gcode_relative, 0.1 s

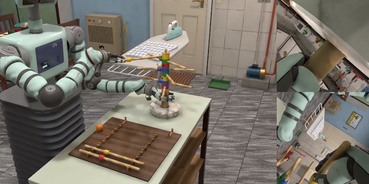R 392 177 1148, 73 62 -29, -65 76 0, 6, tips 12 30 104, 18 47 105, 4 49 105. L 593 345 917, 89 46 0, -46 89 0, 36, tips 13 -15 104, 18 -63 105, 4 -63 105. Base. Camera 1142 -1078 1657, -42 80 -42, 89 46 -2

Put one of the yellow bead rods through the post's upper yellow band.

T1 G91 G1 X1.8 Y2.4 Z0.3 A0.0 B0.0 C-0.2 S0.0
T1 M100 (thumb) 0.9 4.1 -1.5
T1 M100 (index) -0.4 -3.0 -1.1
T1 M100 (middle) 0.0 -1.5 -0.5
T2 G91 G1 X0.0 Y0.0 Z0.0 A0.0 B0.0 C0.0 S36.0
